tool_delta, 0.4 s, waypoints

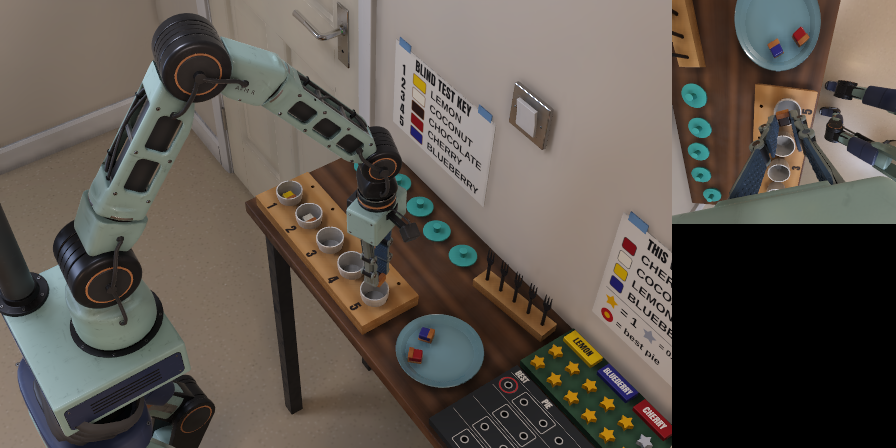R 48 1244 1019, 1 100 0, -58 0 -82, 22. Base. Camera 2164, -1 74 67, 100 2 0

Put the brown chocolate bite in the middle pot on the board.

R406466499500499530499 B500500500
